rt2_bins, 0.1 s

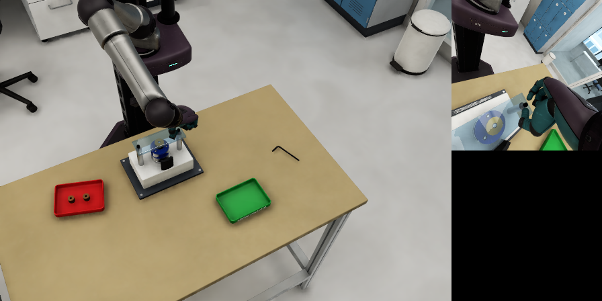R 508 -26 157, 0 -1 -100, -60 80 0, 9, tips 17 30 106, 18 64 108, 6 44 74, -10 40 66, -22 39 59. Base. Camera 1347 -325 1255, -52 29 -80, 43 90 5

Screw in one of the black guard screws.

0 128 128 128 128 128 141 229 128 128 128 128 128 128 128 128 128 128 128 128 128 128 128 128 128 128
